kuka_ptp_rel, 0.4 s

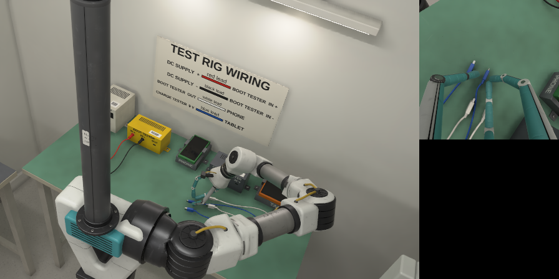R joints 88 44 -115 90 -65 50 -161, 507 -73 28, -9 43 -90, 98 20 0, 17, tips 0 -31 199, 6 3 200, -6 3 200. Torso joints 389. Base. Camera -427 -312 1233, 71 18 -68, 38 -91 16

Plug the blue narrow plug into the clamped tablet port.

PTP_REL {A1 -1.12, A2 -0.65, A3 0.13, A4 -1.06, A5 -0.01, A6 -0.03, A7 -0.82}
GRIP(16.3)
